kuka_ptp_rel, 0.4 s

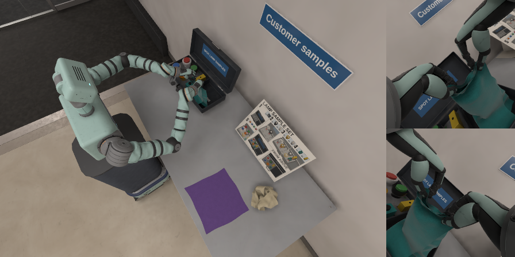R joints 50 16 -22 90 36 -72 48, 637 -38 235, 40 24 -88, 86 22 45, 0, tips 13 29 105, 18 42 105, 5 42 106. L joints 69 39 -58 91 40 -58 80, 637 36 234, 40 -24 -88, -86 22 -45, 0, tips 13 -37 102, 17 -47 105, 4 -46 104. Torso joints 296. Base. Camera 180 -656 1207, 23 37 -90, 82 -57 -2

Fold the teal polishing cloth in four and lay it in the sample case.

R: PTP_REL {A1 -0.05, A2 0.00, A3 -1.28, A4 -4.56, A5 -4.23, A6 8.40, A7 -2.79}
R: GRIP(0.2)
L: PTP_REL {A1 -1.68, A2 -2.10, A3 -0.10, A4 -4.16, A5 -6.99, A6 5.12, A7 -0.96}
